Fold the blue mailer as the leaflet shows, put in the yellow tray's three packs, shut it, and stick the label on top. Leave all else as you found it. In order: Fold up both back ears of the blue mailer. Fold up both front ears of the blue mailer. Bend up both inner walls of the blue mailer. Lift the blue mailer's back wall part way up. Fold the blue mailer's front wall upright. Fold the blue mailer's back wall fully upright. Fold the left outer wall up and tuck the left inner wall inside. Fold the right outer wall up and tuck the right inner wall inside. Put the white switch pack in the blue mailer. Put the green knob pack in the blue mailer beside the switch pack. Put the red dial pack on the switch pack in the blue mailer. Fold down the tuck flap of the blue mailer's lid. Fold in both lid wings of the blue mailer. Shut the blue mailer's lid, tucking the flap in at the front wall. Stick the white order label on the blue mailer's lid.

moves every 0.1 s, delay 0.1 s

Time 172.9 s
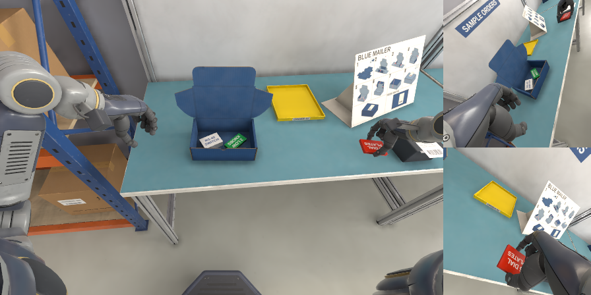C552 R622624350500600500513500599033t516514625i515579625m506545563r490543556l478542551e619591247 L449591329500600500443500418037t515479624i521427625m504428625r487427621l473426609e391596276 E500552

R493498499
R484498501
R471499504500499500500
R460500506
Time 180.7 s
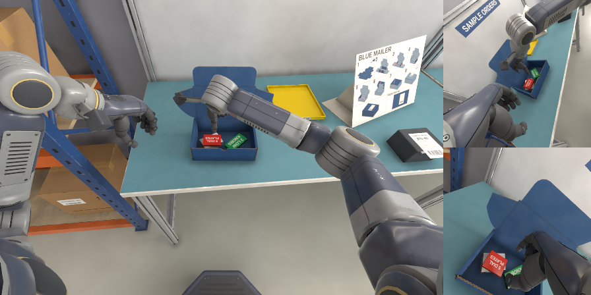C552 R495616370496600505500495600029t515516625i515576626m506544574r490540566l478539560e571584309 L449591329500600500443500418037t515479624i521427625m504428625r487427621l473426609e392596276 E500552

R534467485506499506500t500502500i500495500e537500486
R533468485505499506500t500502500e534501485
R530470489504500505500i500496499e528500486
R525474493504500504500t500507499i500492499m500500498r500500498l501501498e522499488
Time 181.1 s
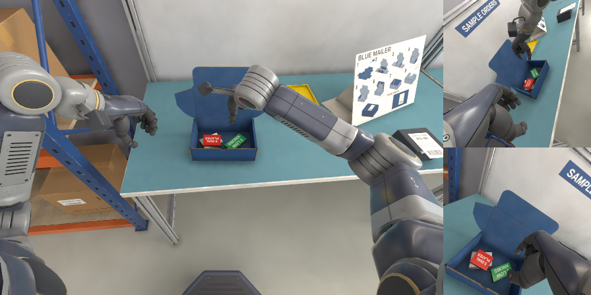C552 R509602365486598513500487599021t515521625i515571626m506544574r490540566l478539560e586584303 L449591329500600500443500418037t515479624i521427625m504428625r487427621l473426609e391596276 E500552

R516483498503500503500t500502500i500498500m500500501r500499500l501500500
R509491501i500502500m500500501
R503496501r500500501l500500501
hold
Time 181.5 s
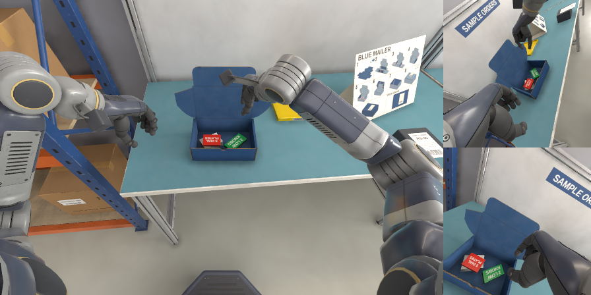C552 R516595365483597516501483599017t515524624i516568625m506543574r490540566l479539560e590583301 L449591329500600500443500418037t515479624i521427625m504428625r487427621l473426609e391596276 E500552

R500499499
R501499498501500500500
hold
hold
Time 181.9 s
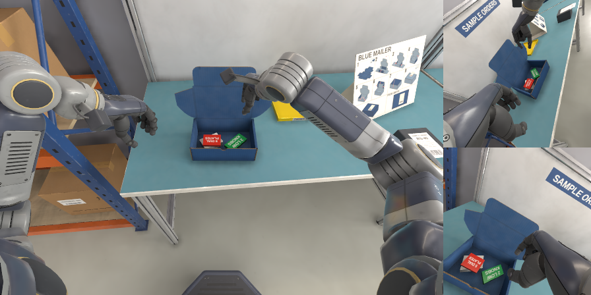C552 R516595365483597517501483599018t515523625i515570625m506544574r490540566l479539560e590584301 L449591329500600500443500418037t515479624i521427625m504428625r487427621l473426609e392596276 E500552

hold
Lt500503501i499495501m500504498r500501500
Lt500513502i498484502m501517487r501511495l501505499
Lt500525501i496477501m502528467r502529476l504522490
Lt500527498i495474497m502522459r502531455l507536469
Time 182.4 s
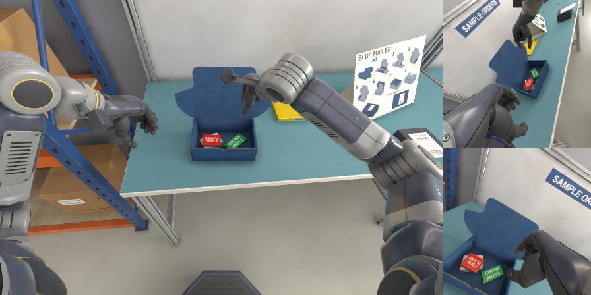C552 R516595365483597517501483599018t515523625i515570625m506544574r490540566l479539560e590584301 L449591329500600500443500418044t515487626i520416627m505440616r488435618l473429609e392596276 E500552

Lt500520497i496483496m501510466r502517458l505527458
Lm501502485r501504474l502512466
Lm500501494l500500481
Lm500500497
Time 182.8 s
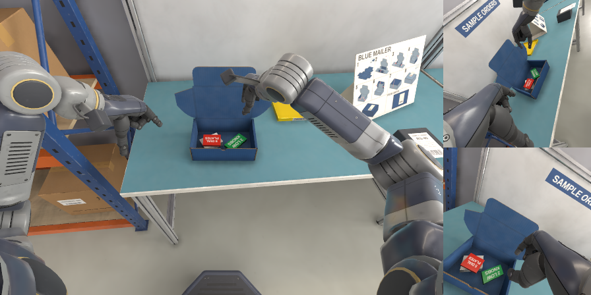C552 R516595365483597517501483599018t515523625i515570625m506544574r490540566l479539560e590584301 L449591329500600500443500418071t515511623i515395624m506457577r490460571l479462565e392596276 E500552

R500499500 Lt500493501i500504501r500500495l500499496
R500494503498499501500 L502502501499498499500t500484501i500512501
R501488507497499502500 L503505504499496497500i500512501
R501479514495500504500 L505509508498492494500t500488500i500510500
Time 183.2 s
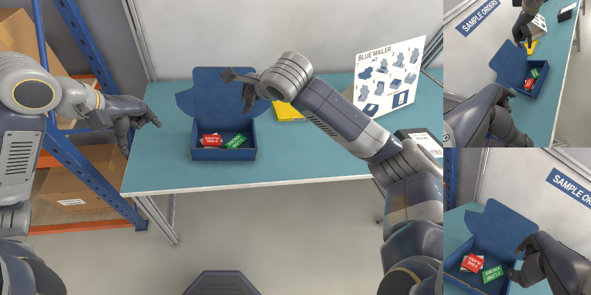C552 R516594366482597515500485599018t515523625i515570625m506544574r490540566l479539560e590582302 L450592330502600499445500417055t515501625i515404626m506456575r490460566l479461560e392597276 E500552

R501470521492500506500 L507512512496489492500t500487500i500510500
R501465525491499507500e486472516 L509515514496487491500t500485500i500511500
R500465528492499506500e483469516 L509516515496486490500t500487500i500510500
R500470532494500505500e479472515 L509516514496487490500t500490500i500511500
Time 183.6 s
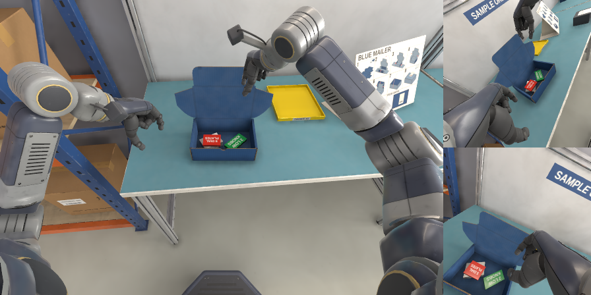C552 R515580376473596503500497600018t515523625i515570625m506544574r490540566l479539560e583570308 L453598336515599495460501408033t515484624i515418626m506456575r490460566l479461560e397603275 E500552

R500478536496500504500e477476513 L509517514496487491500t500492500i500512500
R497488536498500502500 L509517514496486491500t500492500i500513500
R492496533 L509516515496486490500t500491500i500513500
R483503523 L509516515496486490500t501498499i501505499m500500499
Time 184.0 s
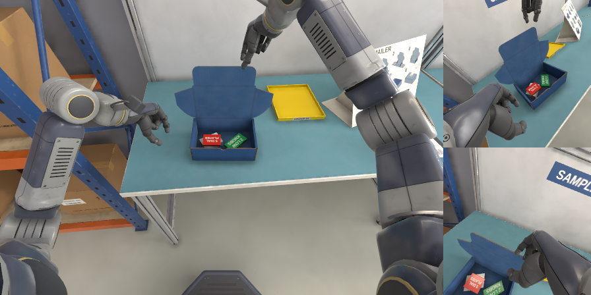C552 R514572391469595496499504600018t515523625i515570625m506544574r490540566l479539560e572561314 L458605343531595493480499402015t515474625i515432626m506457575r490460566l479461560e402609274 E500552

R477508513 L509516514495486490500t501492498i501509497m500500497r500499498l500500498
R479508505 L509516513496486490500t500499500i500501500m500499500r500499500l501500500
R486506500 L509517514496486491500t500498500i500504500m501500500
R494503498 L511518514496487491500t500496499i500506499m500500498r500500498l500500498
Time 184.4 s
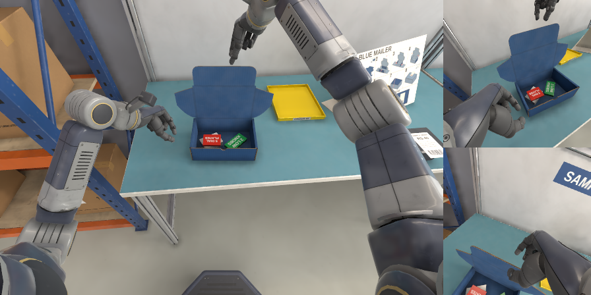C552 R505575397469595497499503600018t515523625i515570625m506544574r490540566l479539560e564560315 L462613350547588495501493400006t515468624i516439625m506456573r490459565l479461559e409615272 E500552

L512519514497488491500t500499500i499500500m500500501r500500501l500500501e511508496
L513523513497491494500t500499500i500501500m499500501r500500501l500500501
L513526512498494496500t499501501i499496501m500500502
L511522508t500499500i500501500
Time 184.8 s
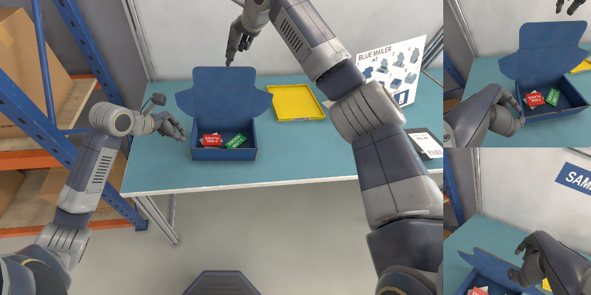C552 R504576397469595497500503600018t515523625i515570625m506544574r490540566l479539560e564561315 L468623356557582498515487402003t515467624i516441625m506456574r490460566l479461560e413619271 E500552

L507515504t500501501i500498501
R500499498 L504508502
hold
hold
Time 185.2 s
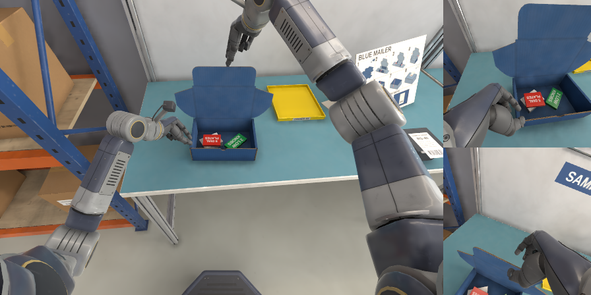C552 R504576397469595497500503600018t515523625i515570625m506544574r490540566l479539560e564561315 L471629359558582498517486402005t515468625i516440626m506456574r490459566l479461560e415620270 E500552

hold
hold
Re492507501
Re484515502
Re483516501
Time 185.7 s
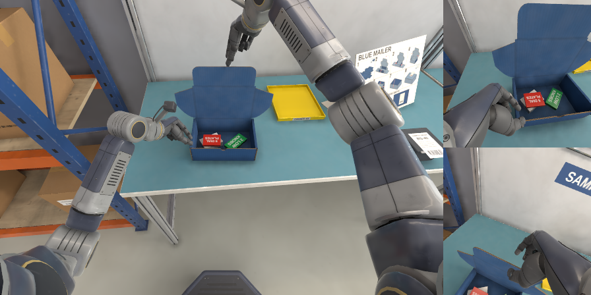C552 R504576397469595497500503600018t515523625i515570625m506544574r490540566l479539560e561565316 L471629359558582499517486402005t515468625i516439626m506456574r490459566l479461560e415621270 E500552

Re485513500
Re483511500
Re482510500
hold
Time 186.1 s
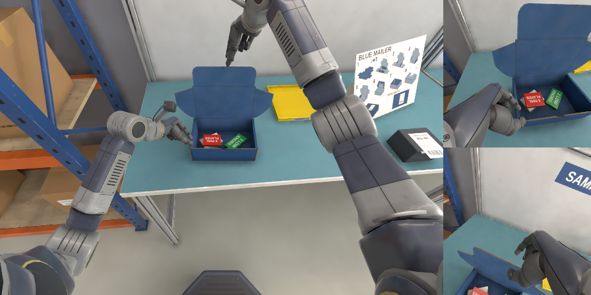C552 R504576397469595497500503600018t515523625i515570625m506544574r490540566l479539560e554570315 L471629359558582499517486402005t515468625i516439626m506456574r490459566l479461560e415620270 E500552

hold
hold
R500502498 L500502498
R499505497501500500500 L500505498
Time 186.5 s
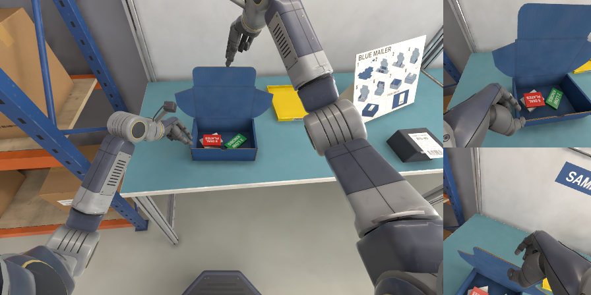C552 R503576397469595497500503600018t515523625i515570625m506544574r490540566l479539560e554571315 L471629359558582499517486402005t515468625i516439626m506456574r490459566l479461560e416621270 E500552

R498509496 L501509499
R497513496502501500500 L501511499
R497515496502501500500 L500511499
R497514495502500500500 L500509499
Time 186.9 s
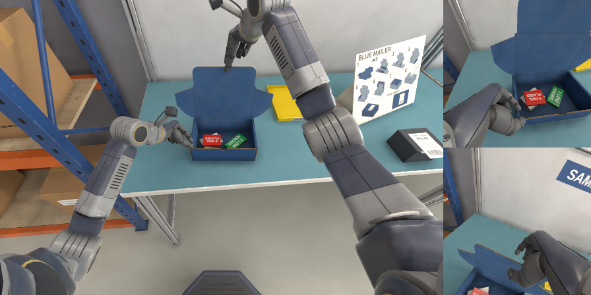C552 R502582396469595500501500600018t515523625i515570625m506544574r490540566l479539560e555576314 L471634359558582499517486402005t515468625i516439626m506456574r490459566l479461560e417622267 E500552

R497510496 L501506499
R498506497 L501504498
R499503498 L501504498i499498500
L501504498i499497500
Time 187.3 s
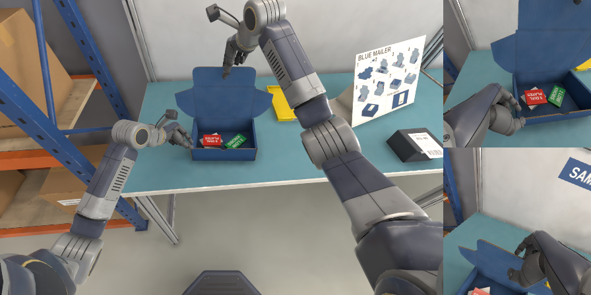C552 R501585395469595501500499600018t515523625i515570625m506544574r490540566l479539560e555580314 L470635359558581500517487402005t515468625i516441625m506456574r490459566l479461560e417623267 E500552

hold
Rt500506500i499497500 Li498496501
hold
Rt500506500i500496500
Rt500505500i500496500 Li498495501
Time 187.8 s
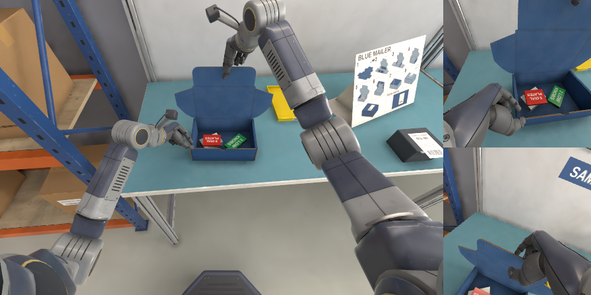C552 R501585395469595501500499600012t515528625i515567625m506543574r490540566l479539560e555580314 L470635359558581500517488402005t515468625i516440625m506456574r490459566l479461560e417623267 E500552

Rt500504500i500496500
Rt500505500i500496500
Rt500505500i500496500
Rt500505500i501496500 Li498494502
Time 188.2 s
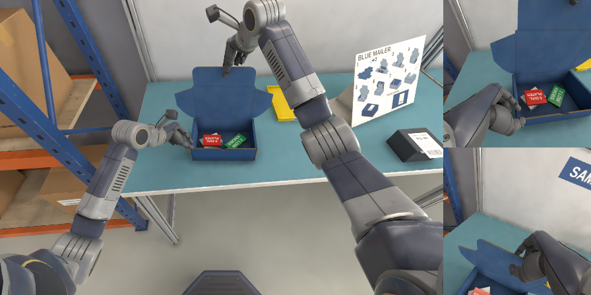C552 R501585395469595501500499600005t515534625i515563625m506543574r490540566l479539560e555580314 L471635359558581500517488402005t515468625i516440625m506456574r490459566l479461560e417623267 E500552

Rt500505500i501496500
Rt500505500i501496500
Rt500505500i500496500
Rt500504500i500495500 Li498493501
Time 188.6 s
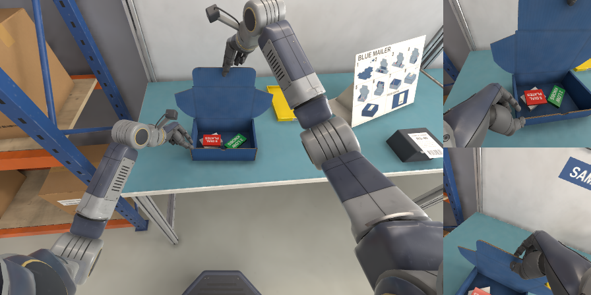C552 R501585395469595501500499600000t515540625i516558625m506543574r490540566l479539560e555580314 L471635359558581500517488402005t515468625i516440626m506456574r490459566l479461560e417623267 E500552

Ri500495500
Rt500507497i501494498l500500499
Rt502521490i503481491m500500497r500500497l500500497
Rt504533482i506471483 Li498492501
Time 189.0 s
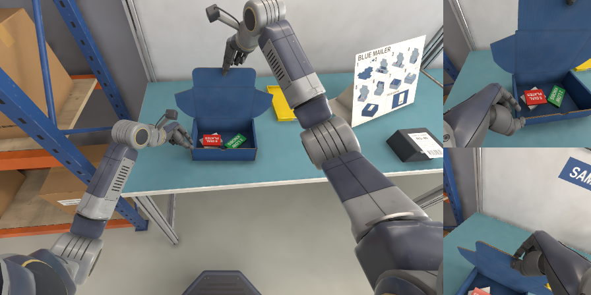C552 R501585395469595501500499600000t515542625i516556626m506543574r490540566l479539559e555580314 L471635359558581500517488402005t515468625i516440625m506456574r490459566l479461560e417623267 E500552

Rt505534481i507468481m500500497r500500497l501500497
Rm500500497r500500497l501501497
Rm500500497r500500497
Rm500500497r500500497l500501498 Li498492502
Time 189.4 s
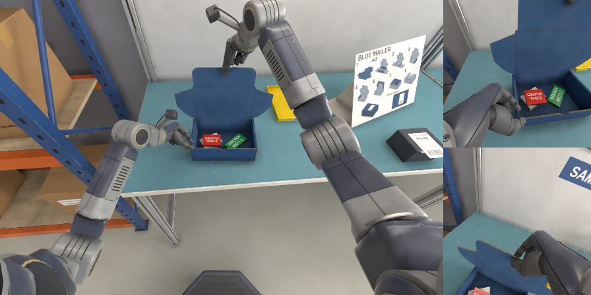C552 R501586395469595501500499600000t515543624i516555625m506544570r490540561l479540555e555580314 L471635359558581499517487402005t515468625i516440625m506456574r490459566l479461560e417623267 E500552

Rm500500497r500500497l500500498
hold
Rm500500497r500501498l500501498 Li497491502
hold
R501499499502500500500m500500497r500501498l500501498
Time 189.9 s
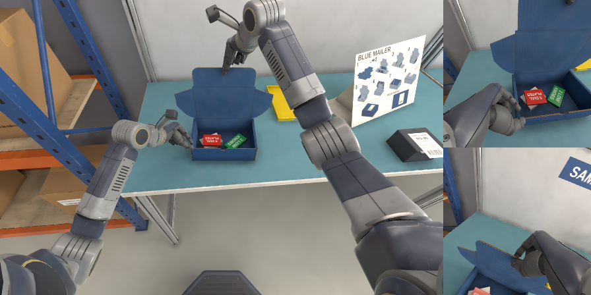C552 R501586395469595501500499600000t515543624i516555625m507544566r490541558l479541552e555580314 L471635359558581500517487402005t515468625i516440625m506456574r490459566l479461560e417623267 E500552

R501499498504500500500
R501499496507500500500
R501500494511500500500m500501499r499502499 Li497490502
R500500492514500500500
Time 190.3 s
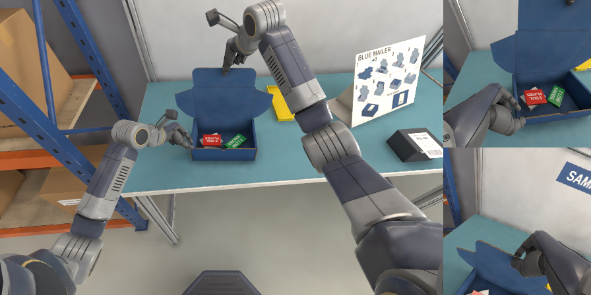C552 R501586394469595509501491600000t516543624i516555625m507544564r490541556l478541551e558586311 L471635359558581499517487402005t515468625i516440625m506456574r490459566l479461560e417623267 E500552

R500500491516500500500
R500500491517500500500
R500500491517500500500
R500501491517500500500
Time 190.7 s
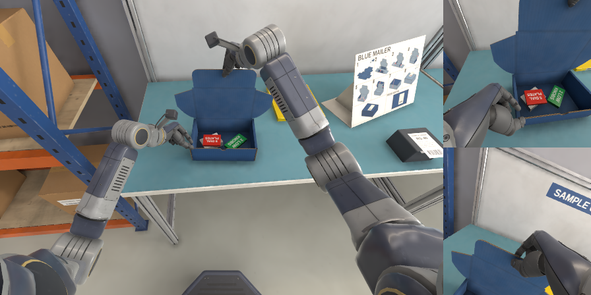C552 R501586392470590532501467594000t516544624i516555625m507545563r490543556l478541551e562598305 L471635359558581500517487402006t515468625i515439626m506456574r490459566l479461560e417623267 E500552

R500501491517500500500
R500501491516500500500
R500502491516500500500
R500503491517500500500t503531483 Li497489501
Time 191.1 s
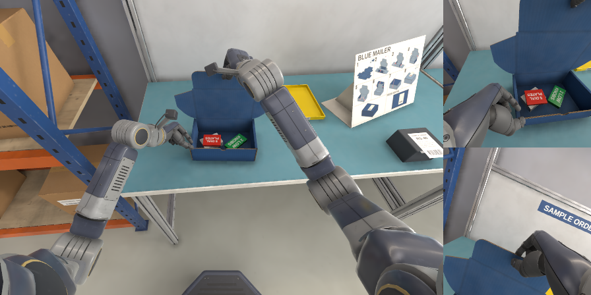C552 R501586389470579554501444583000t516545623i516556625m507545563r490543556l478541551e564609296 L471635359558581500517487402006t515468625i515440626m506456574r490459566l479461560e417623267 E500552

R500504490517500500500
R500507490515500500500
R500510490512499500500
R499513490509499500500
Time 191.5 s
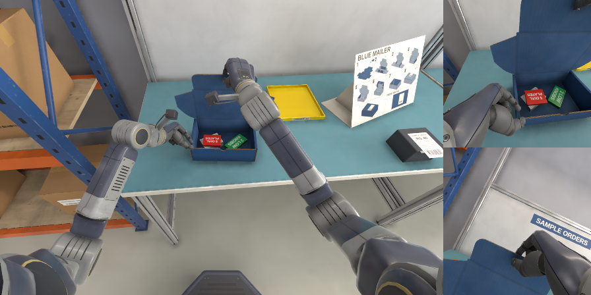C552 R501588385470564571501426567000t516545623i516557625m507545563r490543556l478541551e564619284 L471635359558581499517487402006t515468625i515439625m506456574r490459566l479461560e417623267 E500552

R498516491505500500500
R498517494502500499500t503528485i508465480
R498517498
R498516501t501513494i504480492
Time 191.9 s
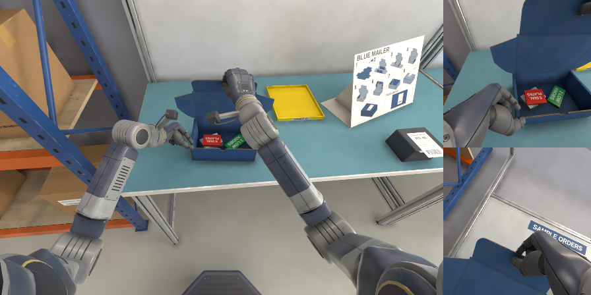C552 R501590382469557576500420560000t516548622i516559626m507545563r490543556l478541551e563624278 L471635360558581500517488402007t515468625i515437625m506456574r490459566l479461560e417623269 E500552

R499516502498501500500t500499500i500499500 Li498492502
R498514502t500497501i499500500
R498511503i498498499 Li498492502
hold
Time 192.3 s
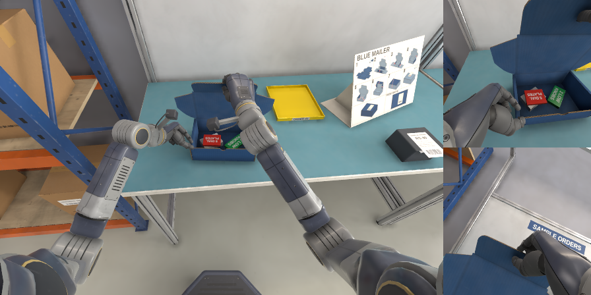C552 R501592381470557577501420560000t516547622i515564627m507545563r490543556l478541551e562625276 L471635360558581500517488402006t515468625i515438626m506456574r490459566l479461560e417623268 E500552

hold
R499512500t500496500i500499499
R499517497t500495500
R499521497497500501500t499489501i500500499m500498503r500497503l500500503
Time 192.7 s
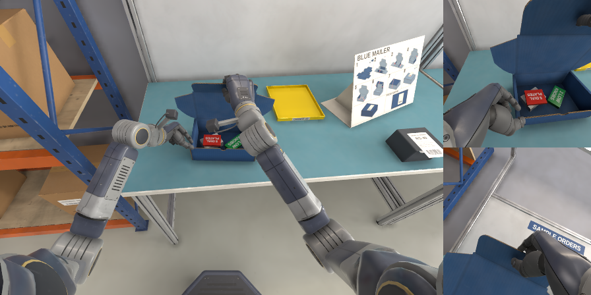C552 R501593379470557577500420559000t516543623i515566626m507545563r490543557l478541551e562626274 L471635360558581500517488402006t515468625i515438626m506456574r490459566l479461560e417623268 E500552

R499524498495500501500t499490501i500498498m500498505r500498504l500499503 Li498492501
R499524499493500501500t499489501i500498497m500499508r501497506l501498506
R499524500491499500500i501493497r500499509
R500524501489499500500i502488497m500501505r500500509l500500503
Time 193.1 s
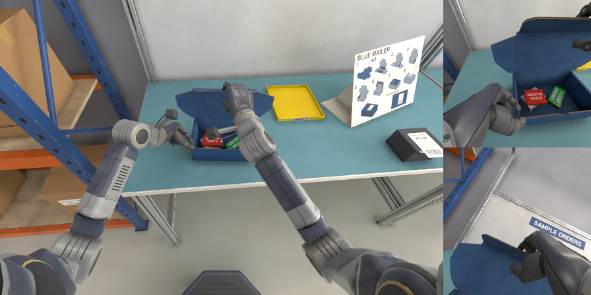C552 R501600377470561573500423564014t515531624i514577625m507543571r490539562l479539557e561627271 L471635360558581500517488402006t515468625i515439625m506456574r490459566l479461560e417623268 E500552

R500523502487500500500t500501500i502495499m500500503l500500503
R500521504487500500500t501508499i501497500m500500501r500501499l500500501e506494512
R500521505487500500500m500500499r500500498
R500521507489500500500t500502499m500500499r500500498
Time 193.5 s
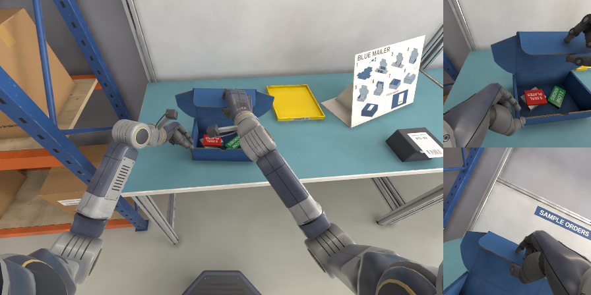C552 R501608378469572563501434575009t515535624i515575625m507543573r490540566l478540558e563626274 L471635360558581500517488402006t515468625i515439625m506456574r490459566l479461560e417623268 E500552

R499520509492500500500t500494500i500494500m500500501l501500501
R500517511494500500500t500488501
R501515512495500500500
R501512511496501500500t500494501 Li497491502
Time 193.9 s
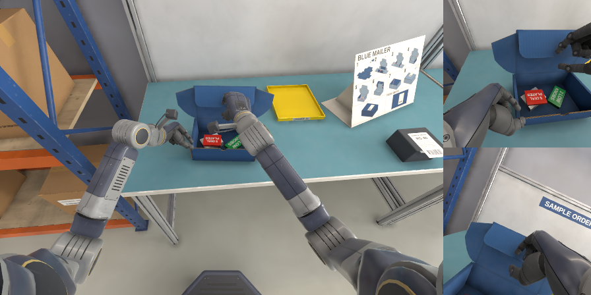C552 R501614382469576557500440580015t516527624i515570625m507543573r490540566l479540559e563624277 L471635360558581499517487402006t515468625i516439625m506456574r490459566l479461560e417623268 E500552

R501508510i499499501
R501505507498500500500
R501504505
hold
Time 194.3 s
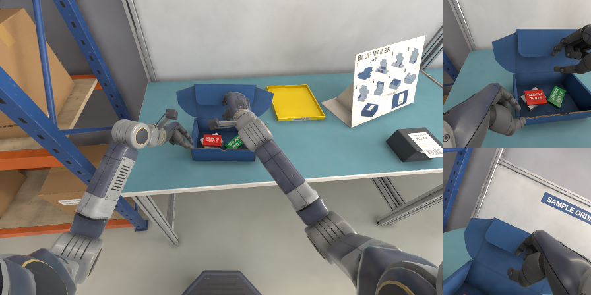C552 R501617385469578555501442582017t515524625i515568626m507543574r490540566l479540559e563623279 L471635360558581500517488402006t515468625i515439626m506456574r490459566l479461560e417623268 E500552

Ri500501500
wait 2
Li497490501
R500501499i500502500
R501501494 L500505499
R503501488
R507500479i499502500
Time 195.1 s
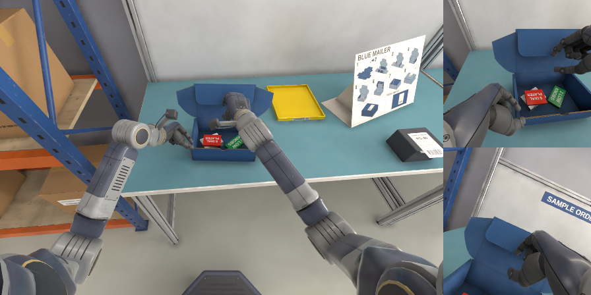C552 R501617383469578555501443582017t515524625i515569625m507543574r490540566l479540559e563624277 L471635359558581499517487402006t515468625i515439625m506456574r490459566l479461560e417623268 E500552

R513500473 L500504499
R522497474 L499499499
R530494478 L497491499i497490502
R538491484i500499500e510505477 L492479501
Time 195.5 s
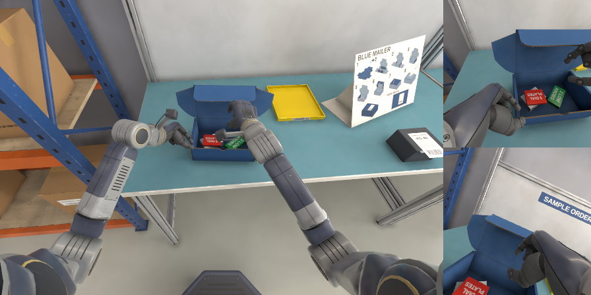C552 R509616372469578555501443582018t515524625i515570625m507543574r490540566l479540559e565629264 L470634359558582499517487402008t515468625i515434626m506456574r490459566l479461560e417622268 E500552

R542489488e511502481 L487468502i500503500
R541490489e509502484 L481464504i501508499
R536491490 L476463506i501508499
R526493493 L474466507i501505499e482480515
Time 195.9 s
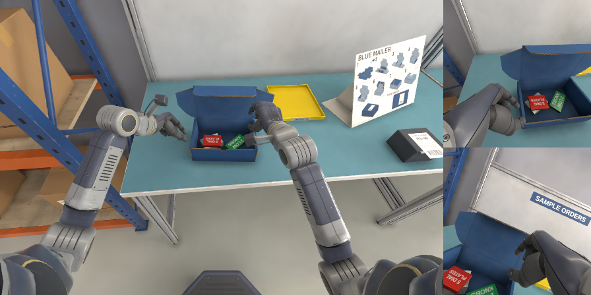C552 R527612367469578555501443582017t515524625i515570625m507543574r490540566l479540559e569630256 L463620361558582499517487402008t515468625i515435627m507456574r490459566l479461560e411616274 E500552

R517496496 L475471507e483481512
R508499498 L481480505i500501499
L489487502
L495494500
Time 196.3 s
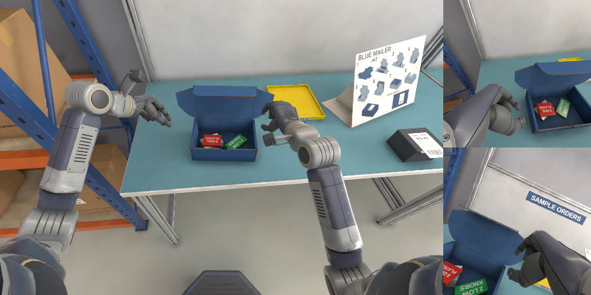C552 R533611366469578555501443582017t515524625i515570625m507543574r490540566l479540559e570630254 L454609364558582499517486402006t515468625i515439625m506456574r490459566l479461560e405609278 E500552

L499498499
hold
hold
R503498500498500501500 L499497504502499499500t500508500i500492500
R507496502496501503500 L497494510504499498500
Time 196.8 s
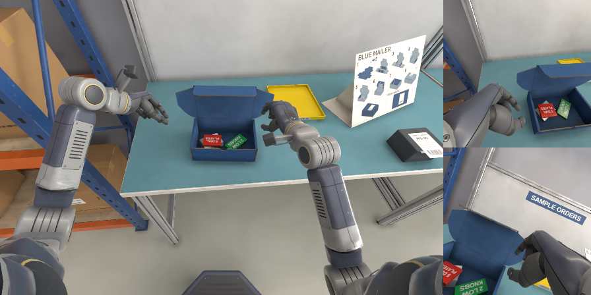C552 R533611366469578554501443582017t515524625i515570625m507543574r490540566l479540559e570630255 L453608364558581499517487402006t515468625i515439625m506456574r490459566l479461560e405609279 E500552

R512495504492502507500 L494491518506498498500
R516493506489503510500 L492488526508498497500
R518492508487503511500 L495488533509498496500
R518492508487502511500 L498490537507498497500
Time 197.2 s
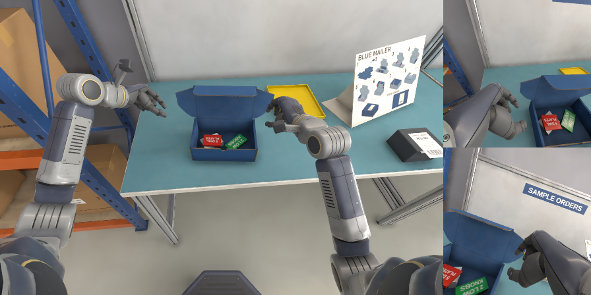C552 R539608368461581545510455589017t515524625i515570625m507543574r490540566l479540559e577626264 L450604374561578508519496402017t515476625i516431625m506456574r490459566l479461560e406607282 E500552

R519491508487503511500 L502494537504499499500e504484521
R520491508486503511500 L504497533e505482521
R519491507486503511500 L504499524501499500500e506487516
R518492508487503511500 L503499514
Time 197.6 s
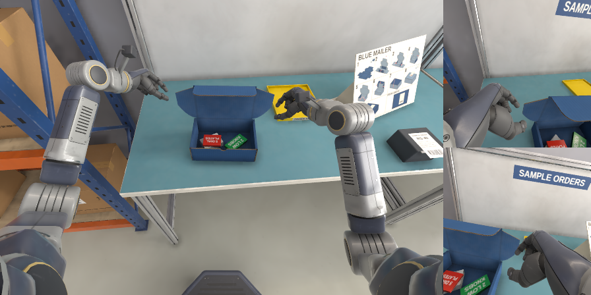C552 R547605371449581529519478596017t515524625i515570625m507543574r490540566l479540559e584618273 L451602390563577513520500402017t515476625i516431625m506456574r490459566l479461560e408600290 E500552

R515493513488502510500 L502499505
R512493519490502508500
R506495528494502505500
R500498535
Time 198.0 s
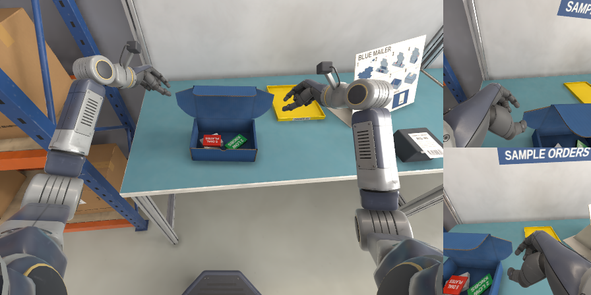C552 R552602379438577517524498597017t515524625i515570625m507543574r490540566l479540559e587610283 L451602393563577514521500402017t515476625i516431625m506456574r490459566l479461560e409600292 E500552

R497499530499500500500
R497499519e500487514
R499499508
hold
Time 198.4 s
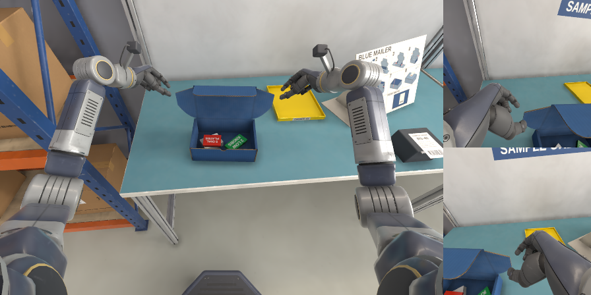C552 R551601390438577516524500597017t515524625i515570625m507543574r490540566l479540559e587604289 L451602393563577514521500402017t515476625i516431625m506456574r490459566l479461560e409600291 E500552

hold
R500500499 L500499499
hold
hold
